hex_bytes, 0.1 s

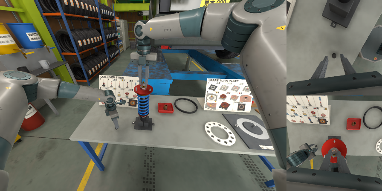R 2 275 506, 0 100 0, 98 0 -20, 23. L -208 606 460, 0 100 0, 48 0 -88, 50. Base. Head 0 36. Camera 661, 0 59 81, 100 0 0

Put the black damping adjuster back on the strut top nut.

7FF80080080A819AA5FFD8008008008008008009C7800800800800800
